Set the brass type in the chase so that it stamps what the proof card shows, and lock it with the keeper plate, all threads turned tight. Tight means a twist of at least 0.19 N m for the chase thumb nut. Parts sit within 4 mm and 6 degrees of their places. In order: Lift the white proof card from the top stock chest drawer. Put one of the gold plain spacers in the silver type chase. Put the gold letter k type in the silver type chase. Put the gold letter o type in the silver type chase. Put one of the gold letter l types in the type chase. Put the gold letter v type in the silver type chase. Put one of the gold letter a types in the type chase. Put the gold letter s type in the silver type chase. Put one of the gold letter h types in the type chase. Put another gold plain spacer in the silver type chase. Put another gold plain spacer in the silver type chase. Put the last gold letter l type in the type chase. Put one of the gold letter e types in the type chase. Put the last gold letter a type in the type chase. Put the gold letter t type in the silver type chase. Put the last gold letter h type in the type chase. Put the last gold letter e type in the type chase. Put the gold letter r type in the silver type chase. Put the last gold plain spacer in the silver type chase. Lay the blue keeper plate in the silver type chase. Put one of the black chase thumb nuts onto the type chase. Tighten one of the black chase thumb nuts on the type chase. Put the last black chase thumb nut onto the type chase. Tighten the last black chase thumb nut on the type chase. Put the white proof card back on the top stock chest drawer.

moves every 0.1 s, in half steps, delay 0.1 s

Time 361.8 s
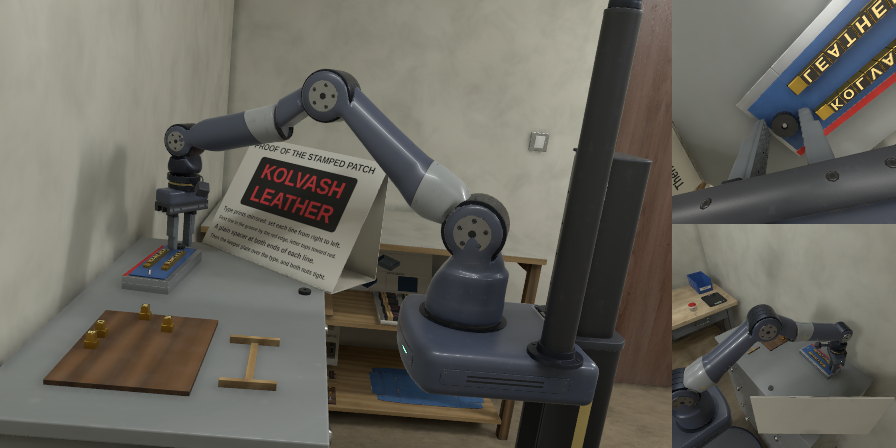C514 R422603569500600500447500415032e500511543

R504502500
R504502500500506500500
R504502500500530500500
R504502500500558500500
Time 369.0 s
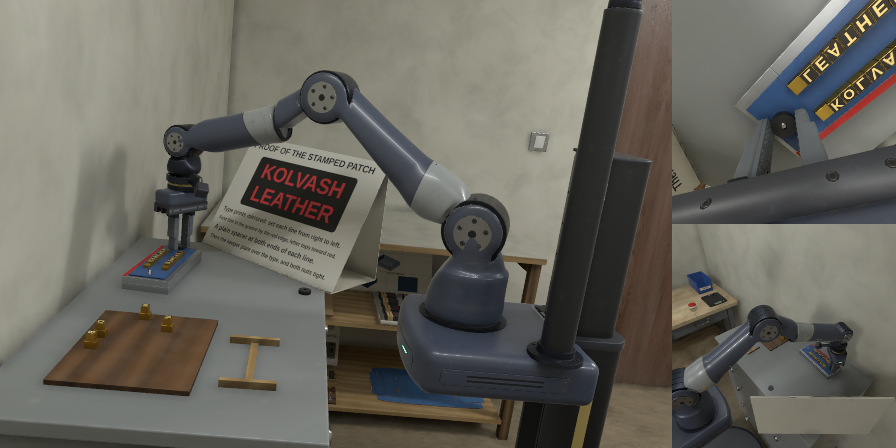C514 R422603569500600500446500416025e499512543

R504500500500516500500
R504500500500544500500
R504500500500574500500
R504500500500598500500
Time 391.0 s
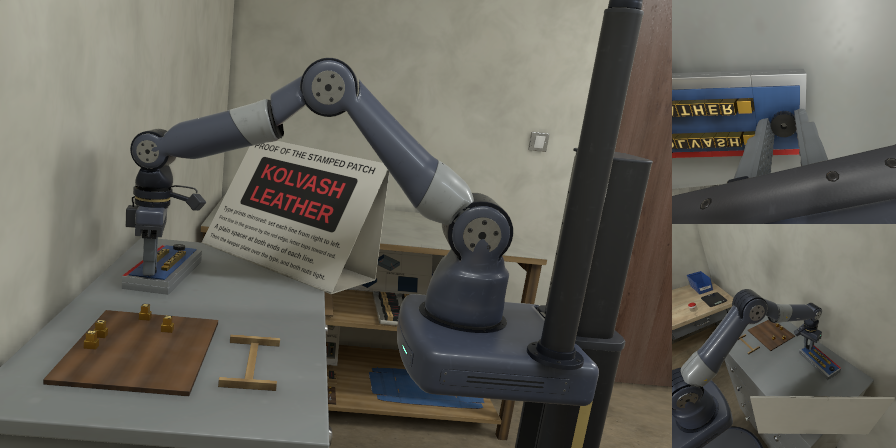C514 R419603525500600500520500402024e499507522

R502500500500500500510
R502500502500500500507
hold
hold
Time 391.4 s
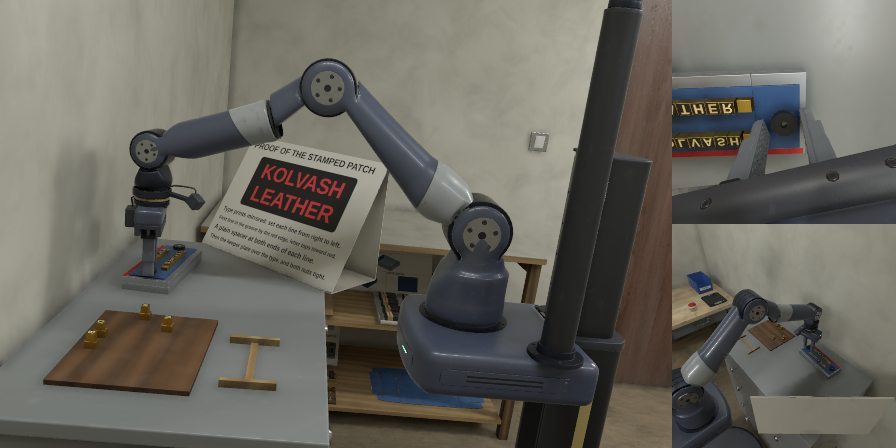C514 R419603525500600500519500402031e498507522

R504500500500494500500
R506500500500470500500
R506500500500442500500
R506500500500414502500
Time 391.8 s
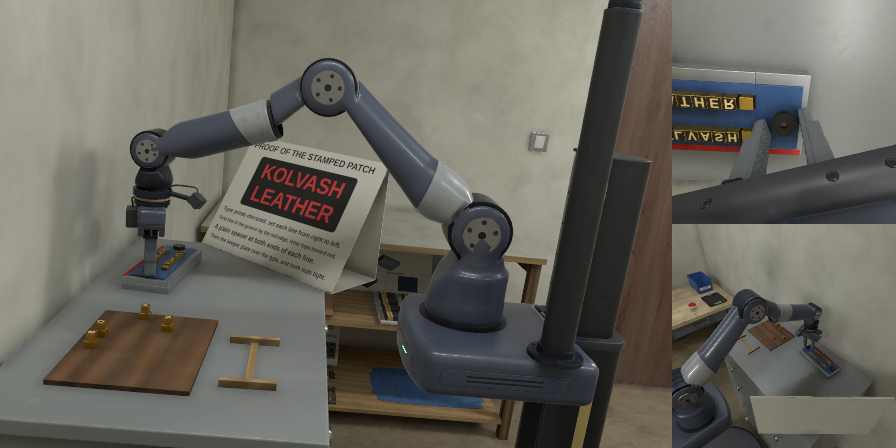C514 R419603525500600500535500406031e499507522

R504500500500394502500
R504500500500386500500
R502500502500384500500
R502502502500386500500
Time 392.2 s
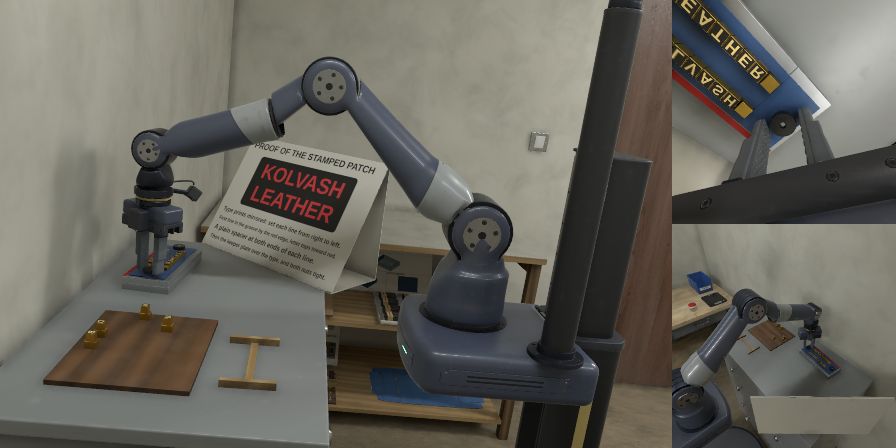C514 R419603525500600500592500460031e499506522

R504502502500386500500
R504502500502384500500
R504500500502386500500
R504500500500386500500
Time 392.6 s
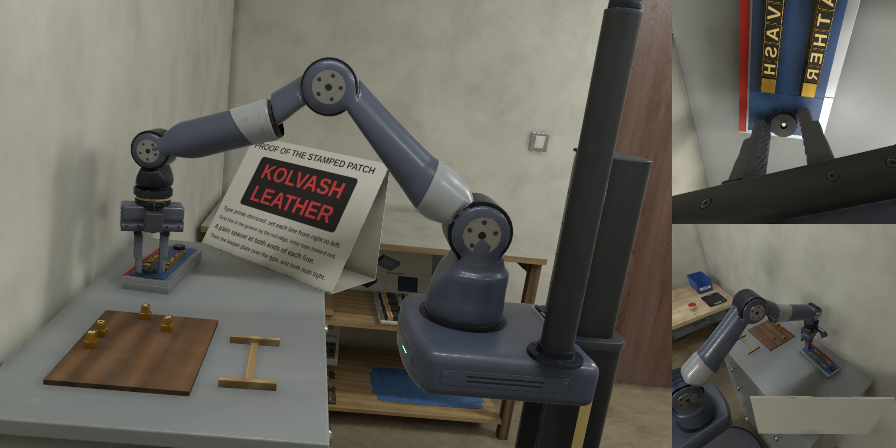C514 R419603525500600500590500544031e499507522

R504500502500384500500
R504500502500386500500
R504500500500384500500
R504502500500384500500
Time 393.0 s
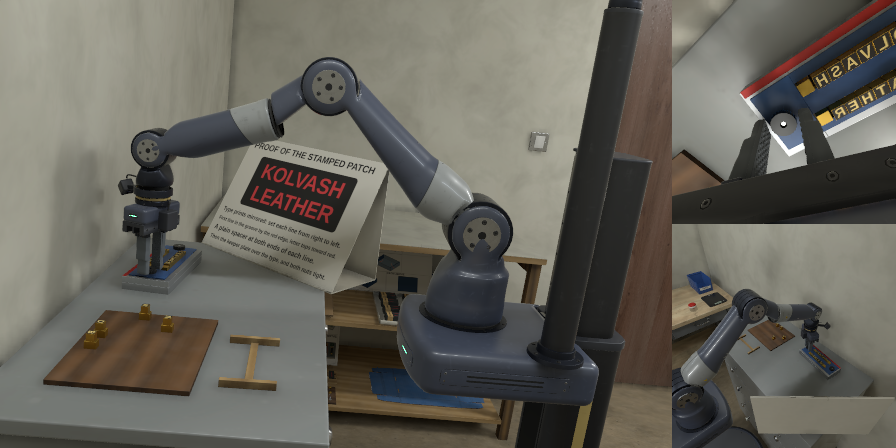C514 R419602525500600500524500597031e499507522

R504502500500382502500
R502500502500384502500
R502500502502384500500
R504502502502386500500
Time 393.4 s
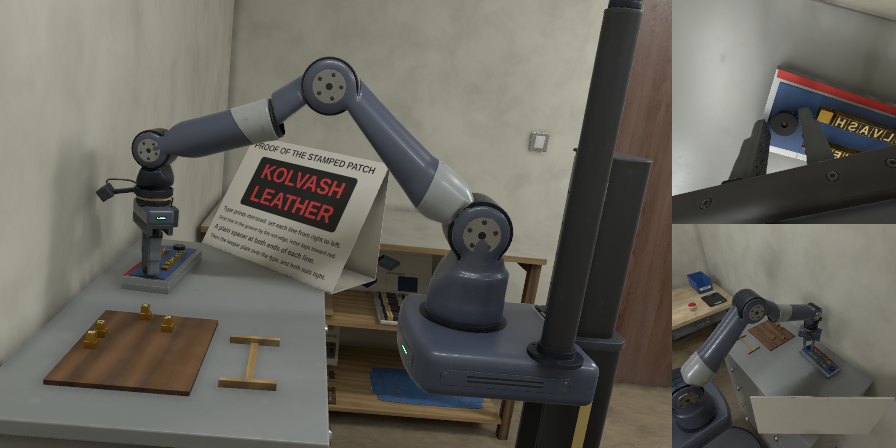C514 R419602525500600500439500579031e499506522

R504502500500386500500
R504500500500386500500
R504500500500384502500
R504500500500384502500
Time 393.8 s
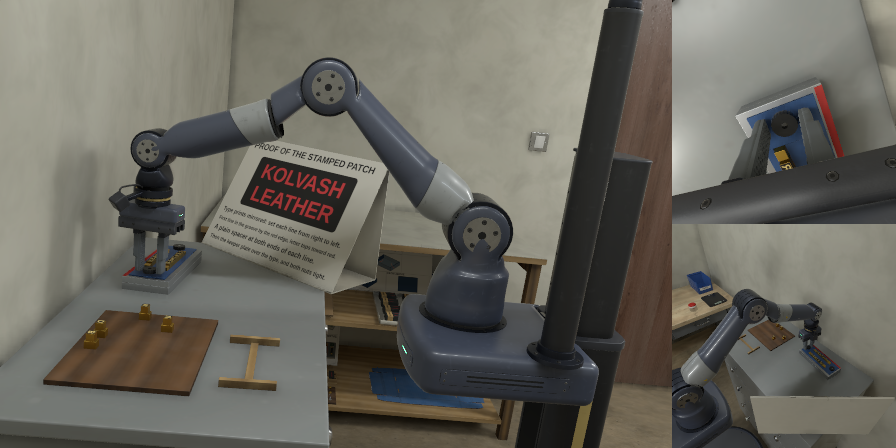C514 R419603525500600500400500505031e499507522

R504500502502382500500
R502502502502384500500
R502502500500388500500
R504500500500404502500
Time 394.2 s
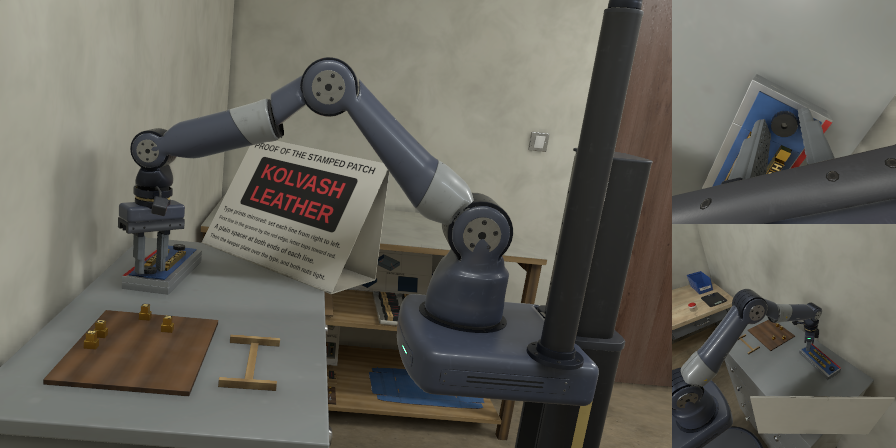C514 R419603525500600500433500425031e499507522

R504500502500428502500
R504500502500458500500
R502500500500486500484
R504500500
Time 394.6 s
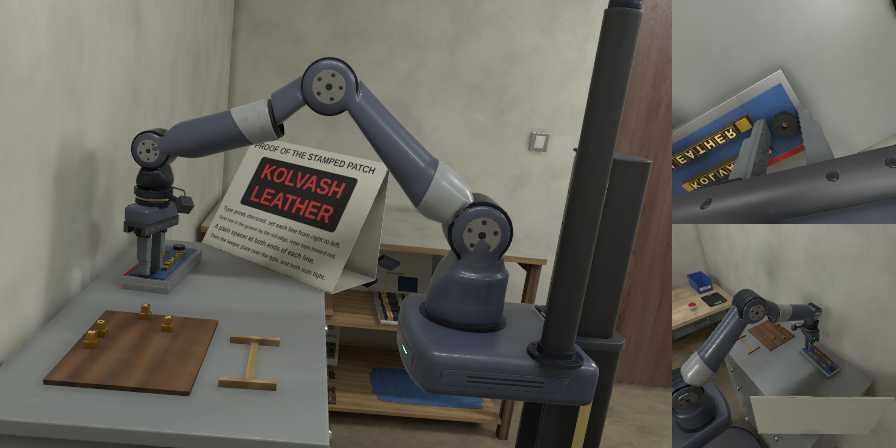C514 R419603525500600500472500404031e499507522

hold
hold
R504502500500506500500
R504502500500530500500
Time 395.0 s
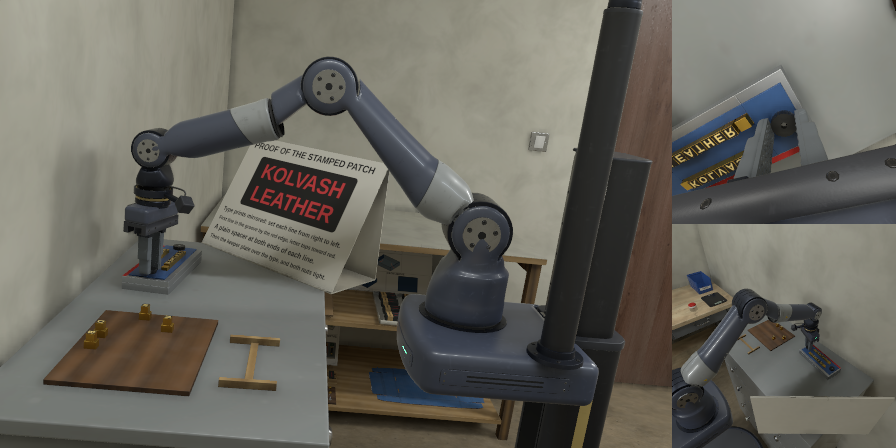C514 R419603525500600500472500404024e499506522

R504502500498558500500
R504502500498588500500
R504502500500608500500
R504502500498614500500
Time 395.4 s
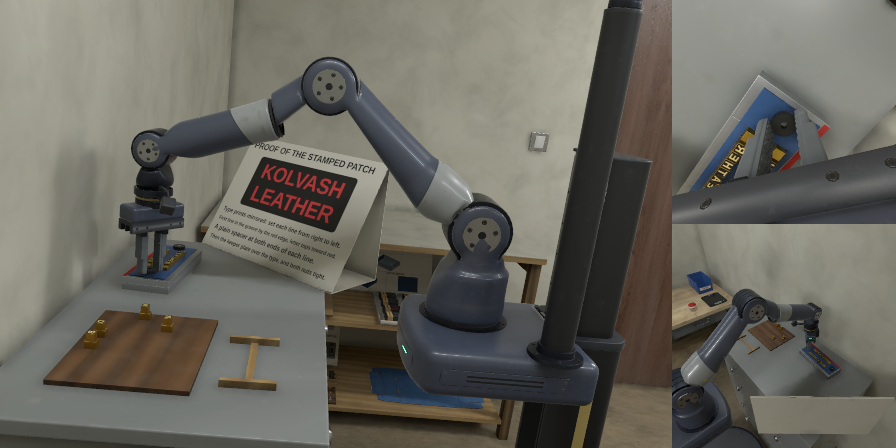C514 R419603525500600500428500430024e499506522

R504502500498614500500
R504502500498618500500
R504502500498618500500
R504502500498614500500
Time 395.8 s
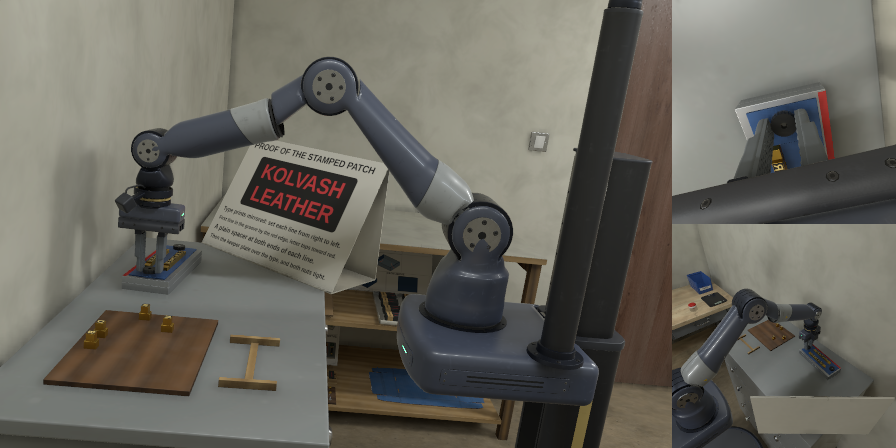C514 R419603525500600500401500511024e499506522

R504502500498614500500
R504502500498616500500
R504502500498618500500
R504502500498616500500
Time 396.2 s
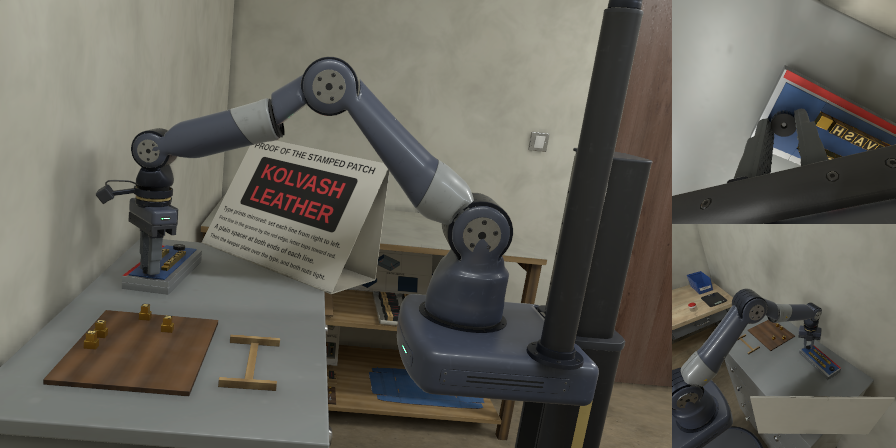C514 R419603525500600500445500583024e499506522

R504502500498614498500
R504502500498616498500
R504502500498616500500
R504502500498614500500
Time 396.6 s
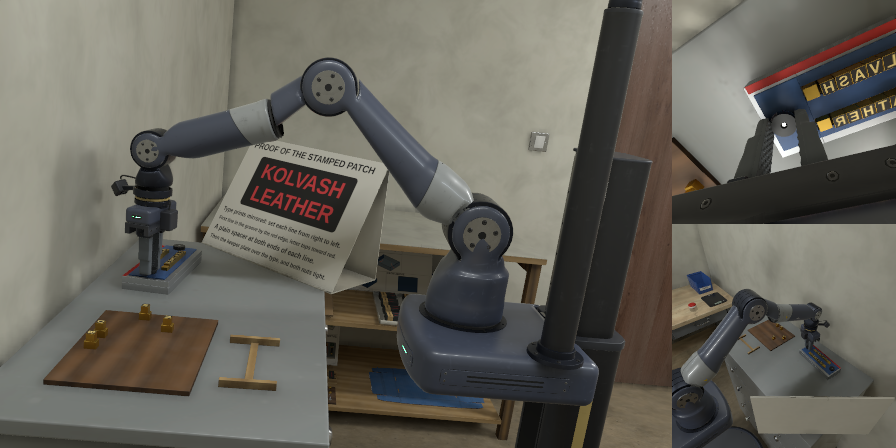C514 R419603525500600501530499596024e499507522

R504502500498614500500
R504502500498616500500
R504502500498616500500
R504502500498618502500
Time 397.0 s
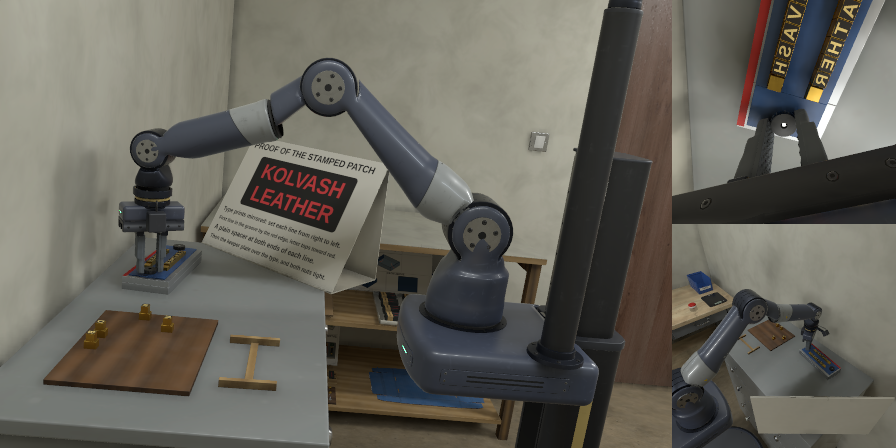C514 R419603525501600500592499540024e499507522

R504502500498618502500
R504502500498616500500
R504502500500616500500
R504502500500614500500
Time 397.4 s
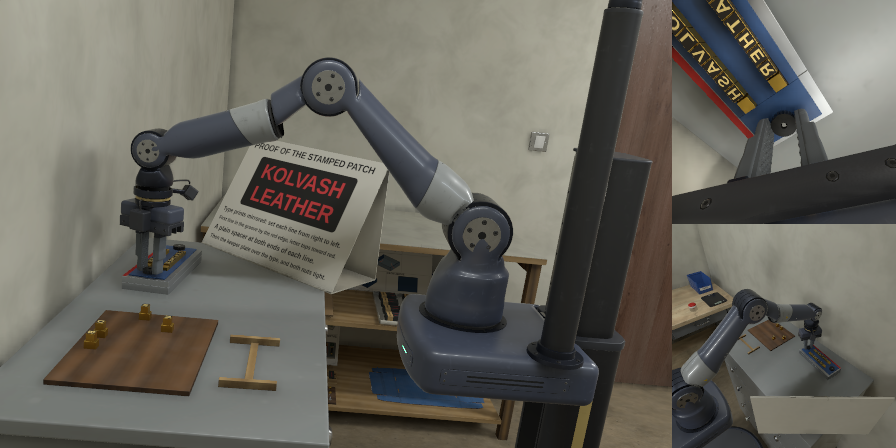C514 R419603525500600500588500453024e499507522

R504502500498612500500
R504502500498598500500
R504502500500574500500
R504502500500540500500
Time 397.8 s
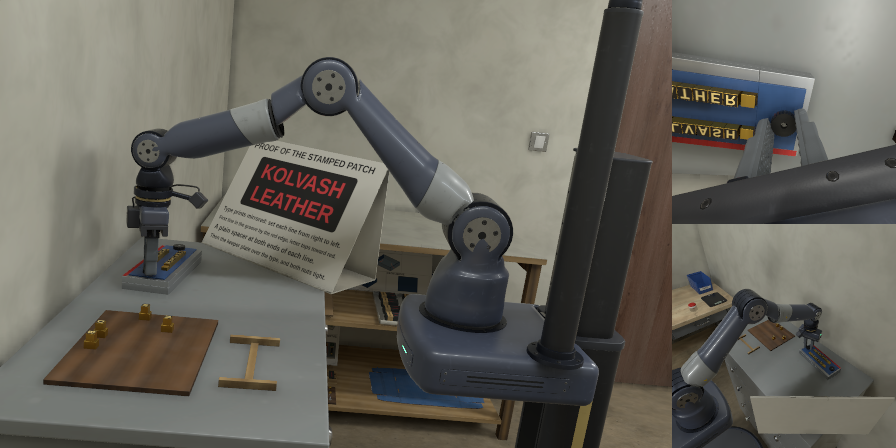C514 R419603525500600500532500405024e499507522

hold
R504502500500502500500
hold
R504502500500500500510
R504502500500500500507
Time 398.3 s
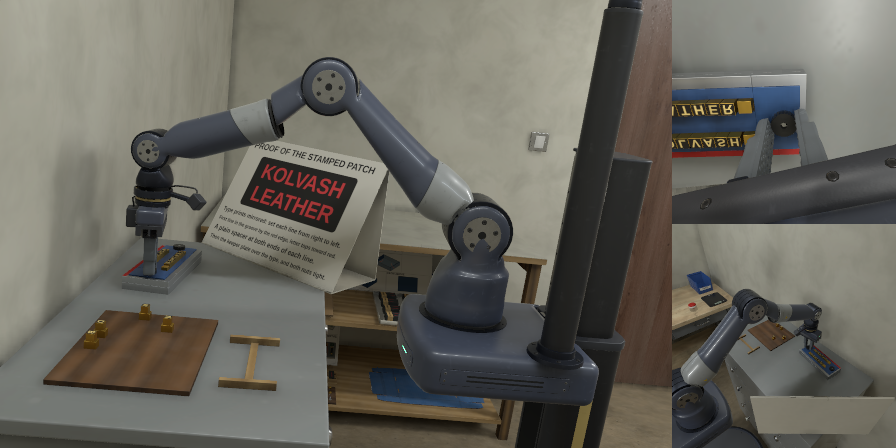C514 R419603525500600500520500402024e499507522

hold
hold
R504500502500494500500
R504500502500470500500
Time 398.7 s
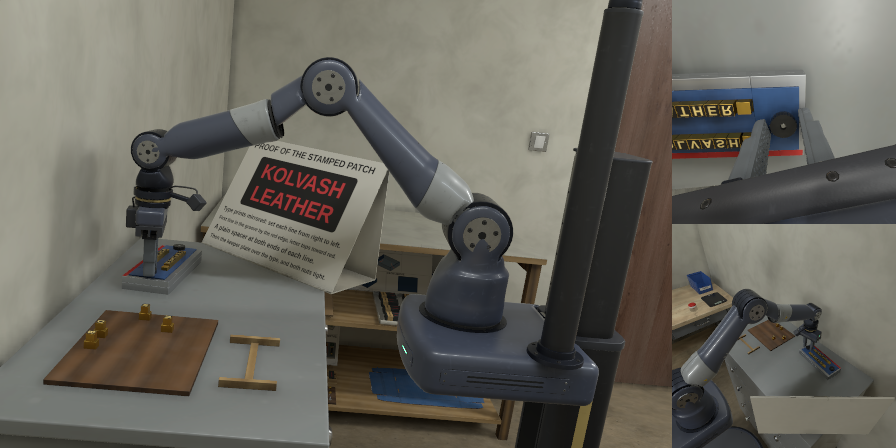C514 R419603525500600500520500402031e499507522

R502500502500442500500
R502500502500414500500
R504502500500394500500
R504500500500386500500
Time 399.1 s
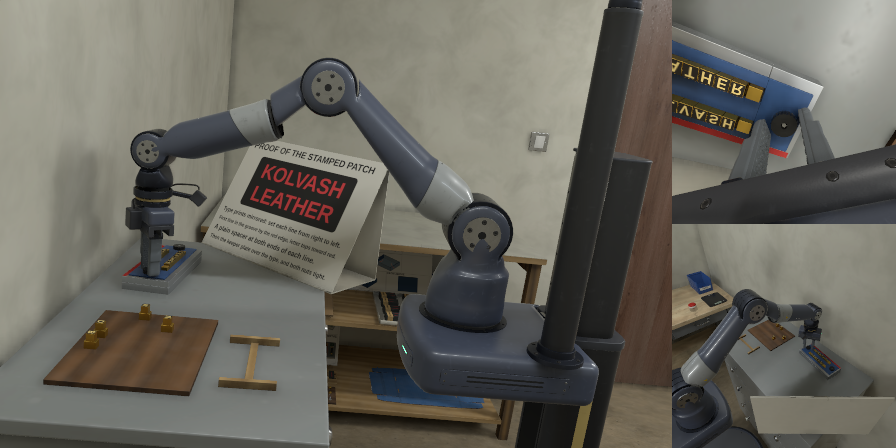C514 R419603525500600500566500425031e499507522

R504500500500384502500
R504500502500384502500
R504500502500386500500
R502502502502384500500
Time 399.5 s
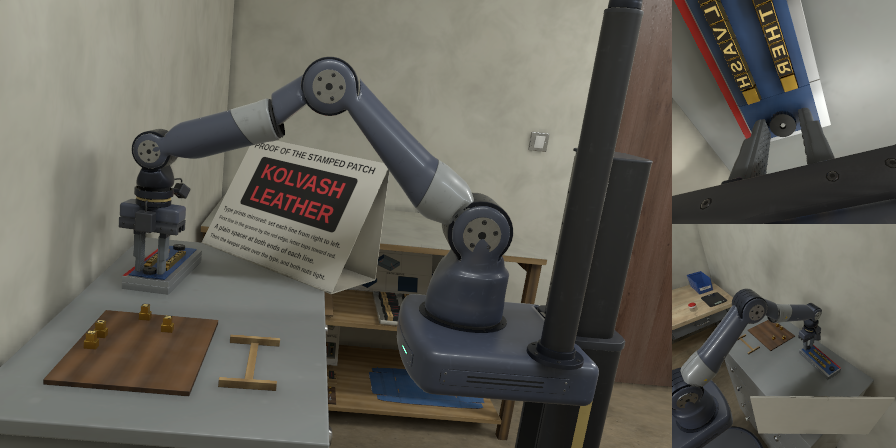C514 R419603525500600500600500502031e499506522

R502502500502384500500
R504500500500386500500
R504500500500384500500
R504500502500384500500
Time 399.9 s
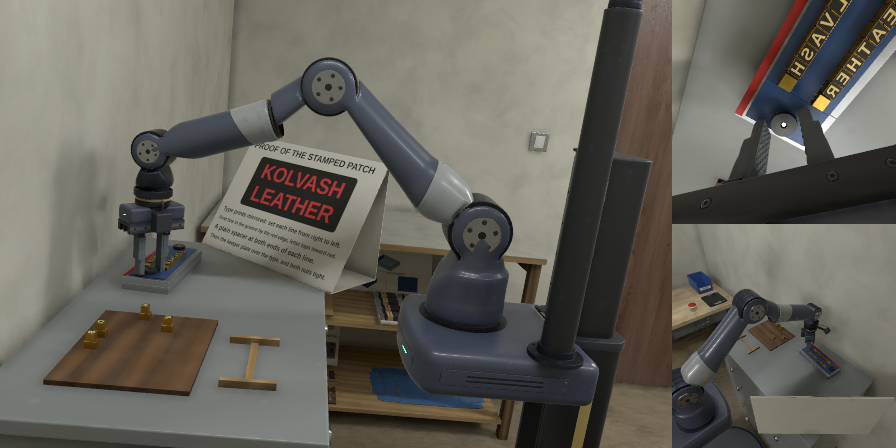C514 R419603525500600500562500578031e499507522

R504502500500384500500
R504502502500384500500
R504502500502382500500
R502500500502384502500
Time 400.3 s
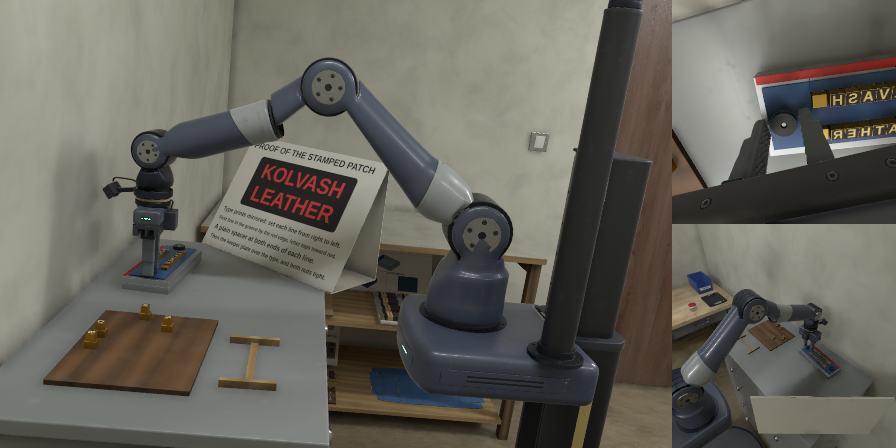C514 R419603525500600500480500598031e499507522

R504500500500384502500
R504500502500384500500
R502500502500382500500
R502502500500384500500
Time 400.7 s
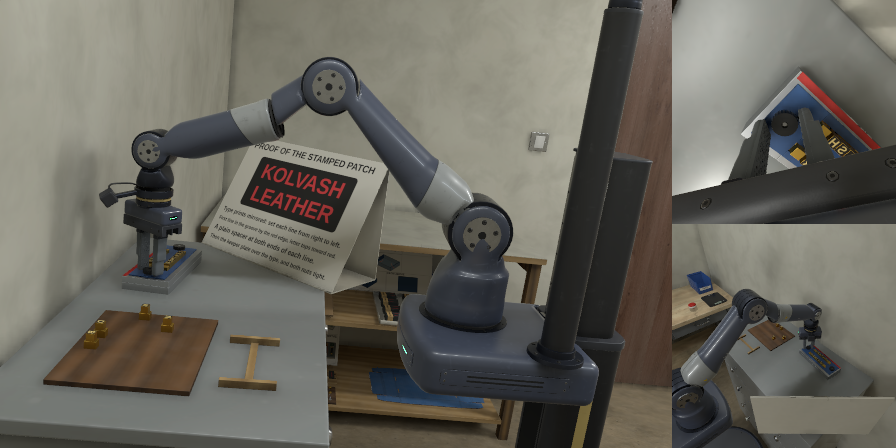C514 R419603525500600500411500547031e499507522

R504502502502384500500
R504500502502384502500
R504500500500382502500
R504500500500384500500
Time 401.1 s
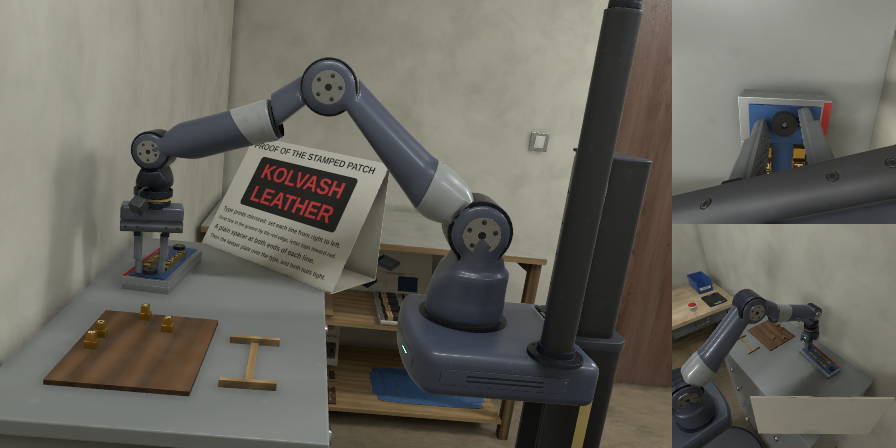C514 R419603525500600500408500461031e499507522

R504502500500388500500
R504500500500404500500
R504500502500426502500
R502500502500460502500
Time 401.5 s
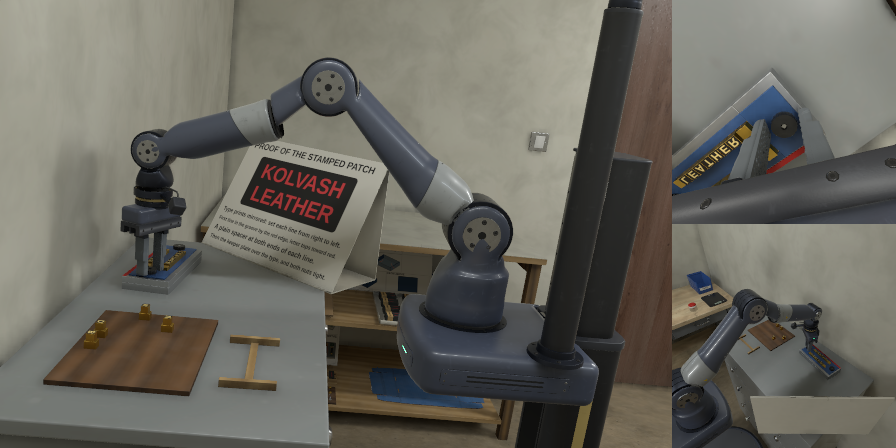C514 R419603525500600500461500408031e499507522

R502500502500486500484
R504502500
hold
hold
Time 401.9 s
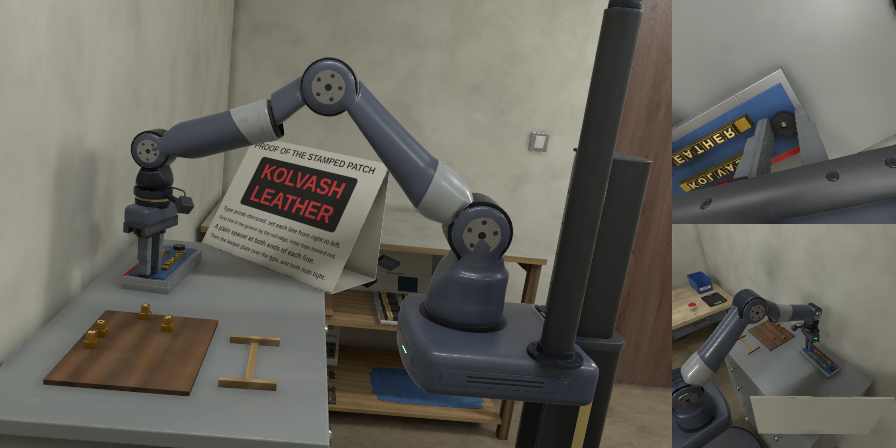C514 R419603525500600500473500404025e499507522

R504502500500506500500
R504502500500530500500
R504502500500558500500
R504502500500586500500
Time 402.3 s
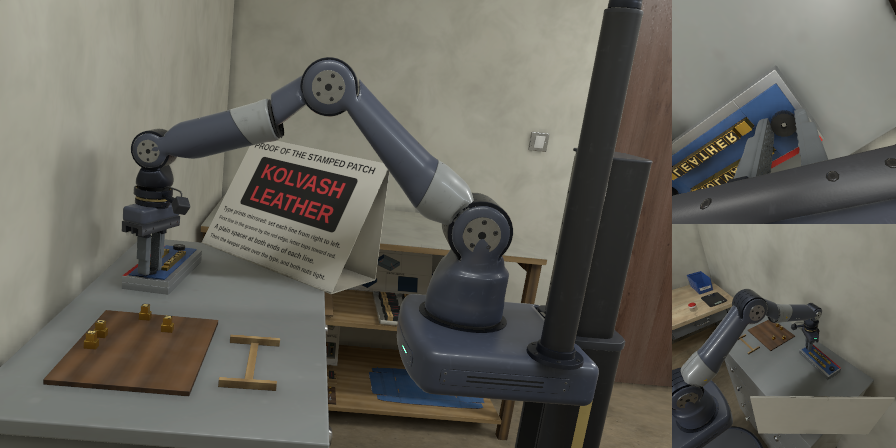C514 R419603525500600500457500410024e499507522

R504502500500606500500
R504502500500614500500
R504502500498616500500
R504502500498614500500
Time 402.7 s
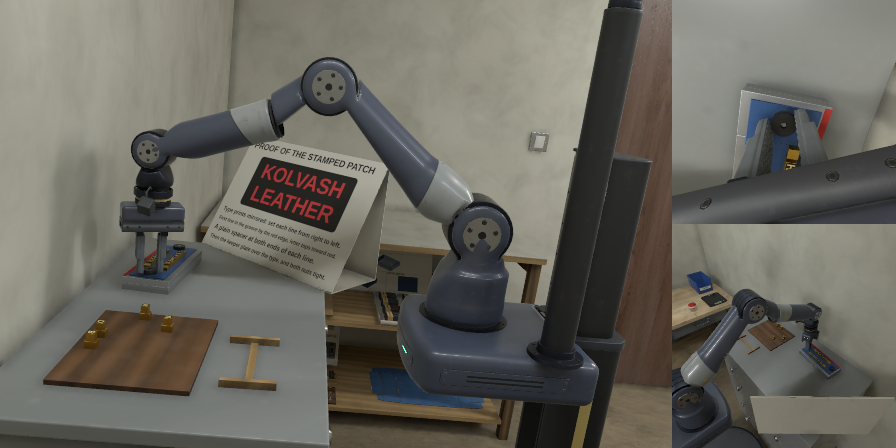C514 R419603525500600501405500467024e499507522

R504502500498614500500
R504502500498616500500
R504502500498616500500
R504502500498616500500
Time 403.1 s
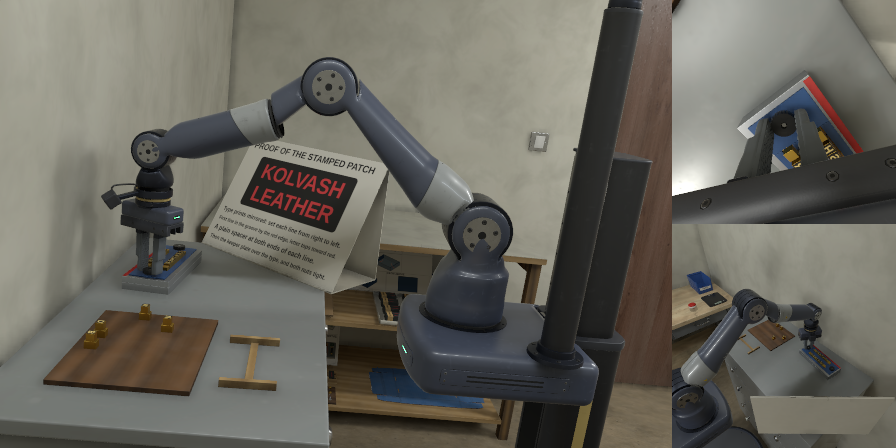C514 R419603525500600500414500551024e499507522

R504502500498616500500
R504502500498616500500
R504502500498616498500
R504502500498616498500
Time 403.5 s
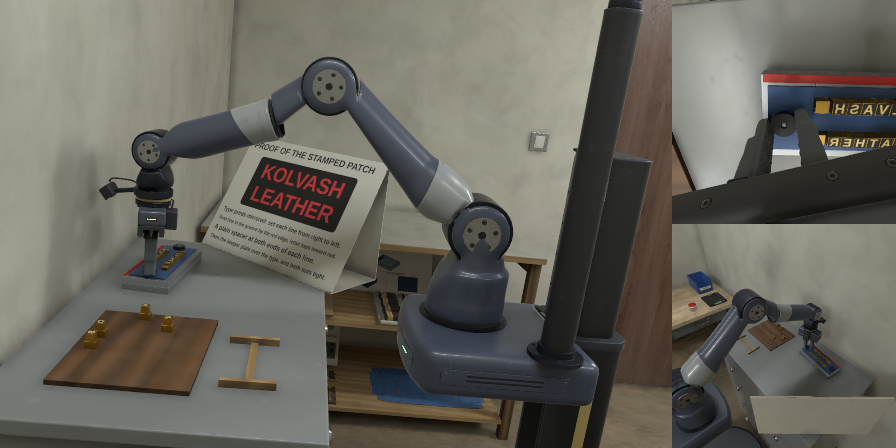C514 R419603525500600500485500599024e499506522

R504502500498618500500
R504502500498616500500
R504502500498614500500
R504502500498616500500
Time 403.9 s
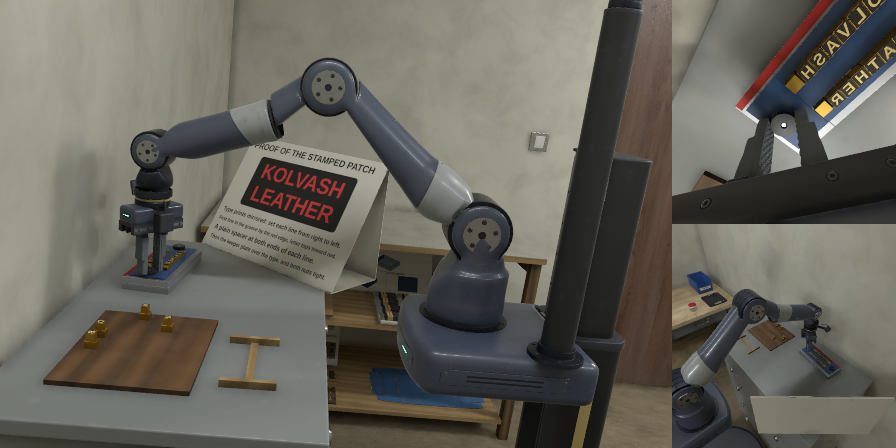C514 R419603525500600500566499575024e499507522

R504502500498618500500
R504502500498614500500
R504502500500616500500
R504502502500618500500
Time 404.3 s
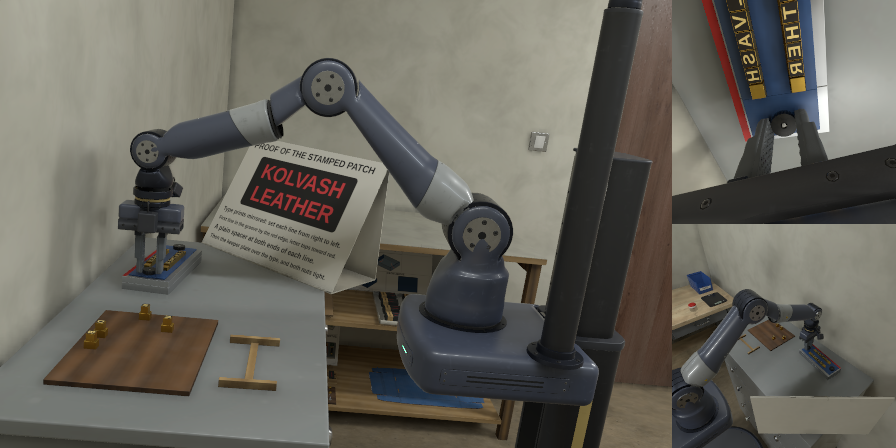C514 R419603525501600500600499496024e499507522

R504502502500614500500
R504502500500614500500
R504502500500610500500
R504502500498598500500
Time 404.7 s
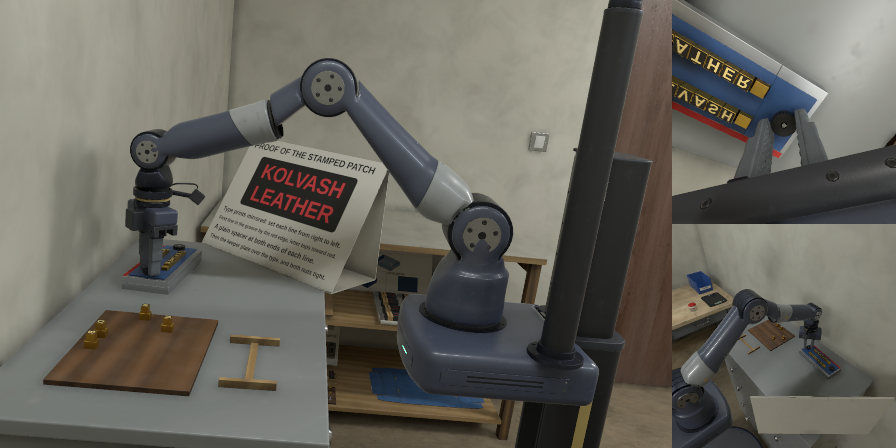C514 R419603525501600500561500421024e499507522

R504502500500574500500
R504502500500540500500
R504502500500514500500
hold
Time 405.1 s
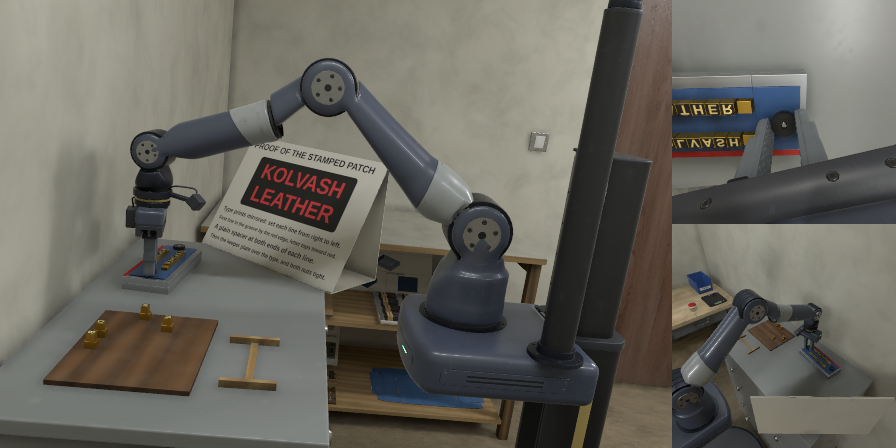C514 R419603525500600500520500402024e499507522

hold
R504502500500500500510
R504502500500500500507
hold
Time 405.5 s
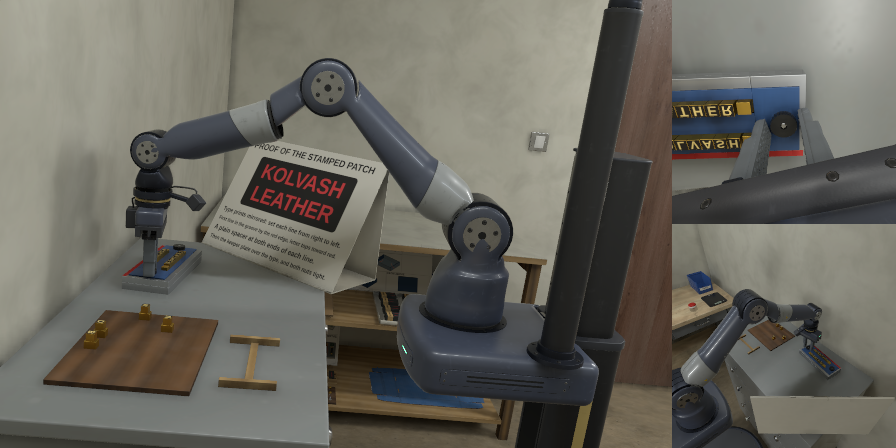C514 R419603525501600500519500402033e499507522

R504500502
R504500502500494502500
R504500502500470502500
R502500502500442500500
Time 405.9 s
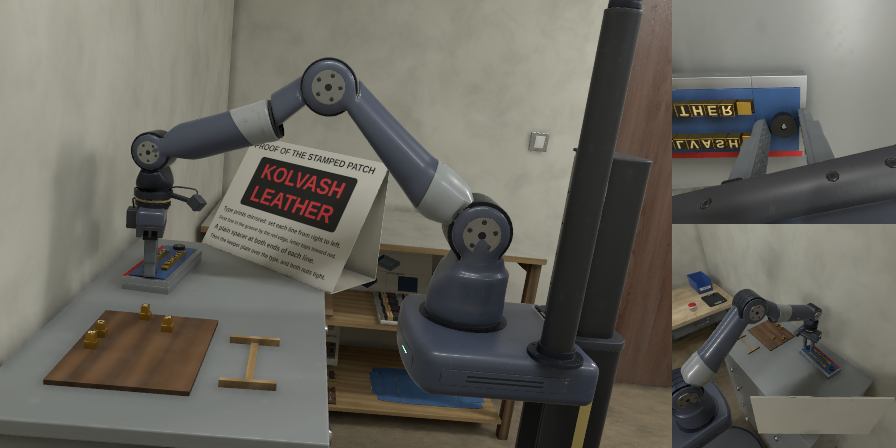C514 R419603525500600500524500403031e499507522

R502500500500414500500
R504502500500394500500
R504500500500386500500
R504500502500382500500
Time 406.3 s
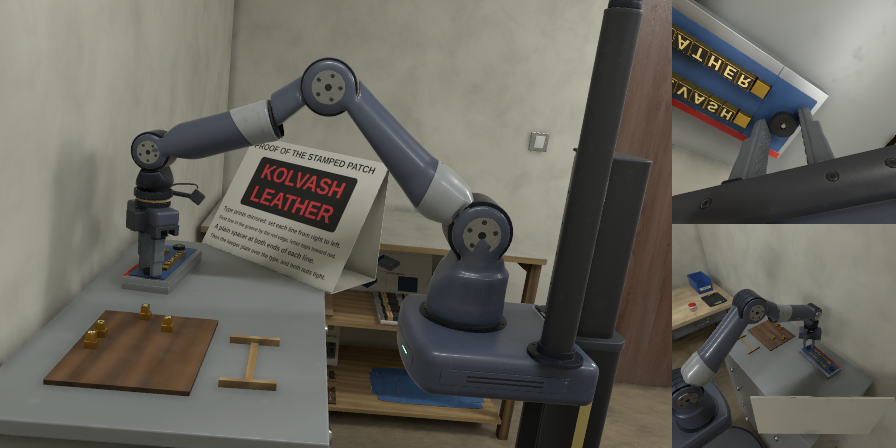C514 R419603525500600500580500440031e499507522

R504502502500386500500
R504502502500386502500
R502500500500386502500
R502500500502384500500
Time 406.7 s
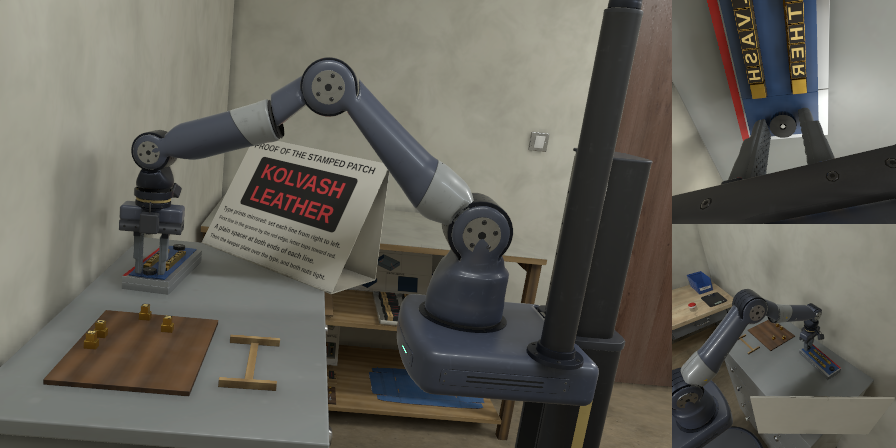C514 R419603525500600500597500524031e499507522

R504502500502384500500
R504502500500384500500
R504500502500386500500
R502500502500384500500
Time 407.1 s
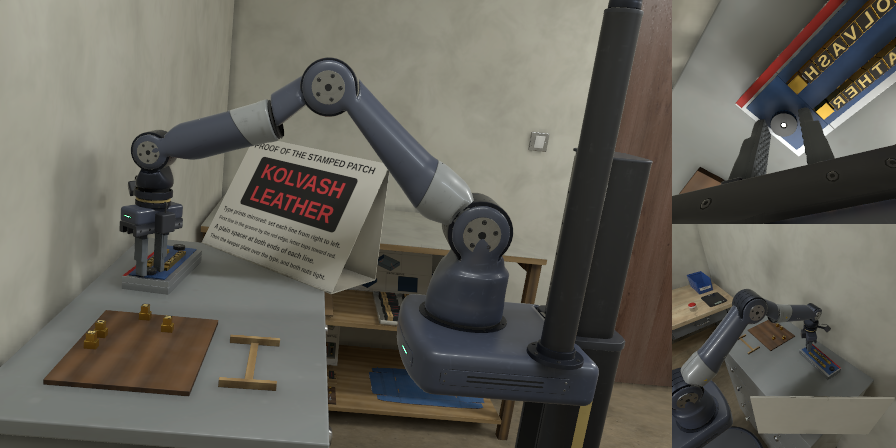C514 R419603525500600500544500590031e499507522

R504500502500382500500
R504500500500384500500
R504500500502382502500
R504502500502386502500
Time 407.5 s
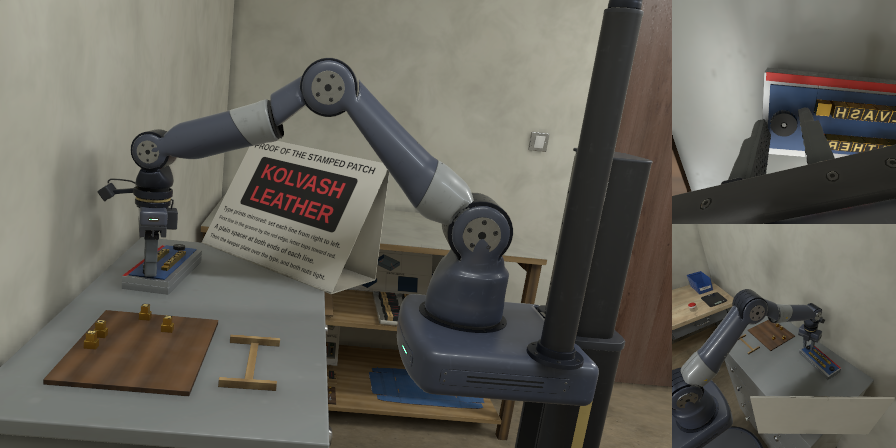C514 R419603525500600500459500591031e499507522

R504500500500384500500
R502500502500386500500
R502502502500386500500
R504502502502382500500
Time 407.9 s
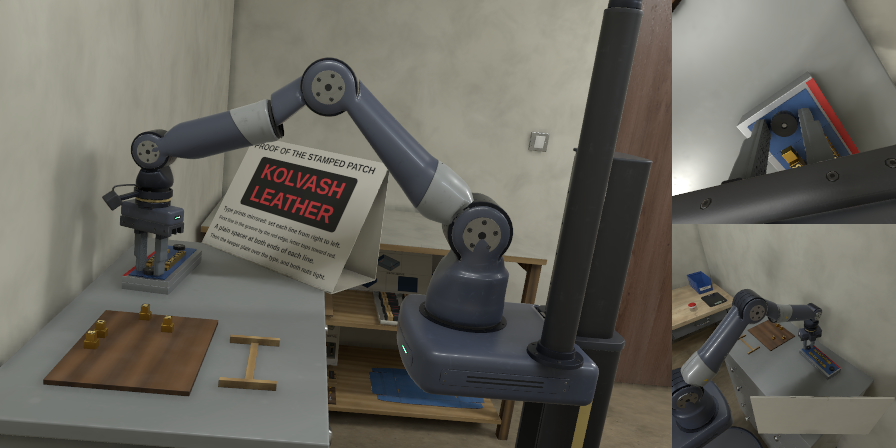C514 R419603525500600500403500526031e499507522

R504500500502384502500
R504500500500384502500
R504500500500384500500
R502502502500388500500
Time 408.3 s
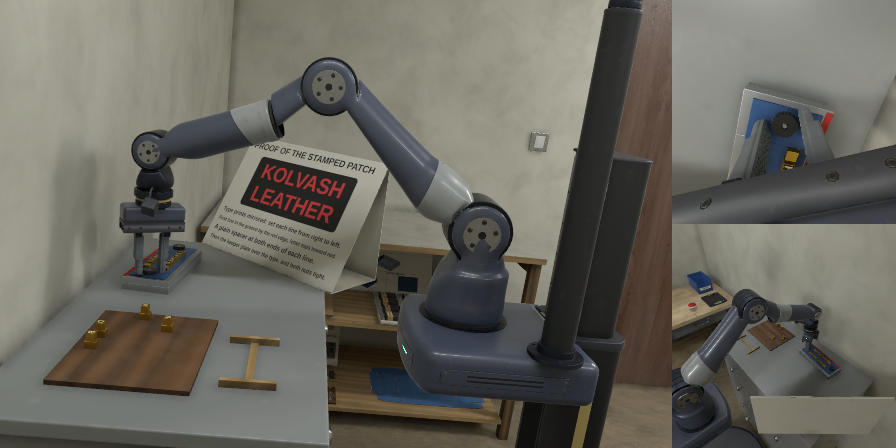C514 R419603525500600500419500442031e499507522

R502502500500404500500
R504500502500426500500
R504500500500460502500
R504500502500486502484
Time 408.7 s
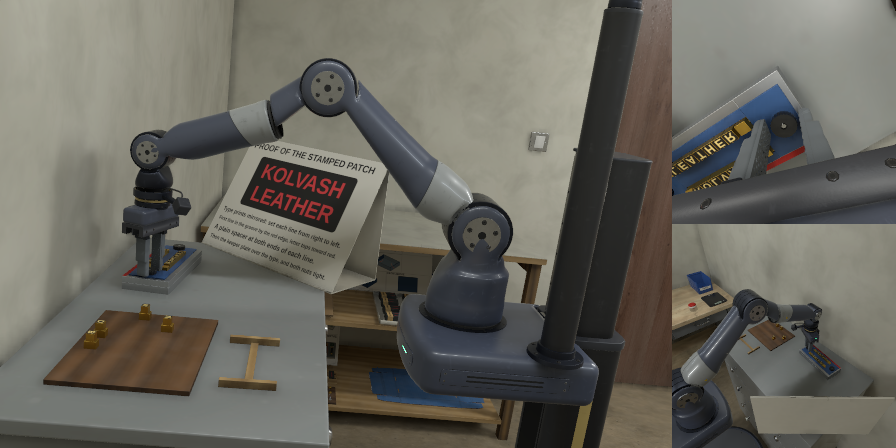C514 R419603525500600500470500405031e498507522

hold
hold
hold
R504500500500506500500
R504500500500530500500
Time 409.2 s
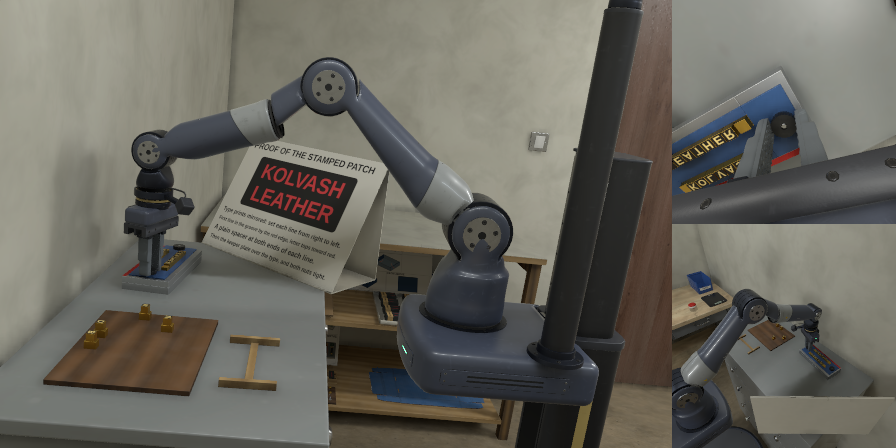C514 R419603525500600500472500404024e499507522

R504500500500558500500
R504500502500586500500
R504500502498604500500
R504502502498614500500
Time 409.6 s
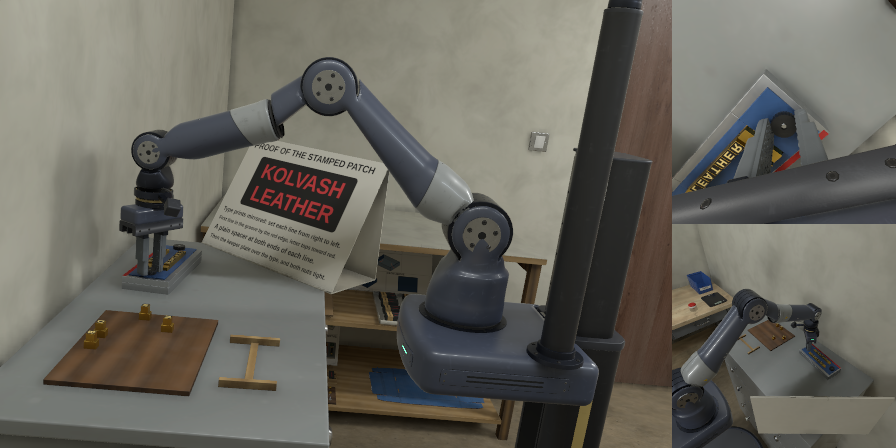C514 R419603525500600500436500423024e499507522

R504502502498614500500
R504502502498616500500
R504502502498618500500
R504502502500618500500
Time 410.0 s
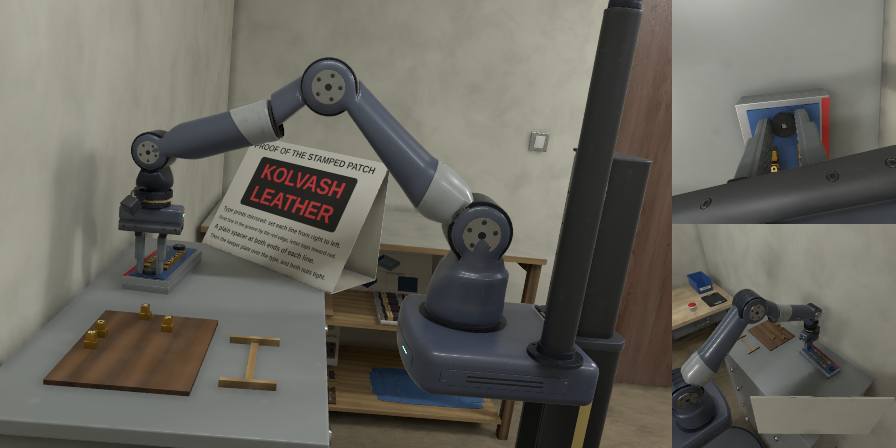C514 R419603525500600500400500499024e499507522

R504502502500616500500
R504502502498616500500
R506502502498616500500
R506502502498614498500
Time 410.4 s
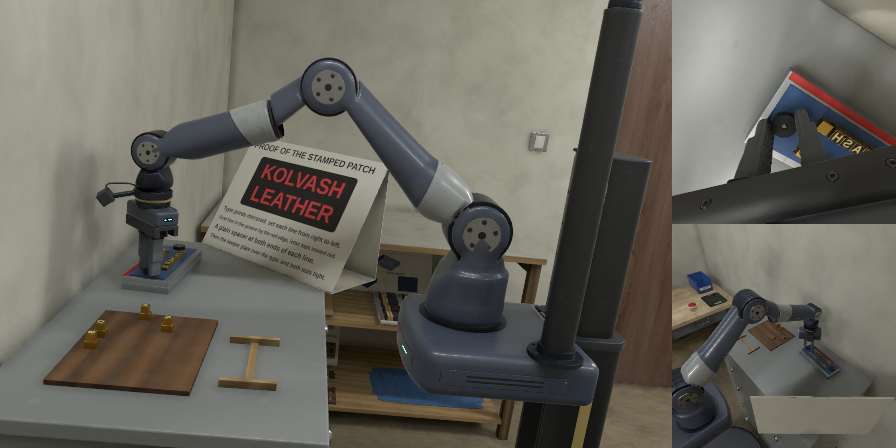C514 R419603525500600500436500577024e499507522

R506502502498616498500
R506502500500616498500
R506502500500616500500
R506502500498616500500
